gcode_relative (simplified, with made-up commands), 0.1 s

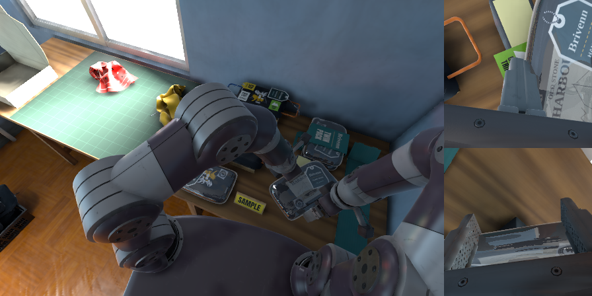R 270 -228 137, 6 6 -100, -68 73 0, 94. L 375 -131 141, 34 -36 -87, -73 -68 -1, 0. Base. Camera 9 15 780, 53 13 -84, 23 -97 0

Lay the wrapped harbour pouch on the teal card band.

T1 G91 G1 X-4.9 Y-8.2 Z-0.1 A-0.4 B-0.1 C-4.2 S94.0
T2 G91 G1 X0.7 Y-16.4 Z-0.7 A0.0 B0.2 C-3.7 S0.0
